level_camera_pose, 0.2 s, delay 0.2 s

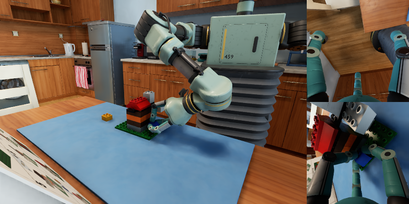R 2 248 538, -68 57 46, 48 82 -32, 18, tips 0 -9 141, 20 5 145, -21 6 145. L 527 41 288, 0 100 0, -94 0 34, 142, tips 0 82 147, 71 -41 147, -71 -41 147. Base. Camera 1050, 0 31 95, 100 0 0
R501562384432557546548582468018t500500500i500500500m500500500 L632510322500600500406500534142t500500500i500500500m500500500 B500500500

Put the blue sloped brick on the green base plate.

R500565385431557545547582467003t500504497i469494482m531494483
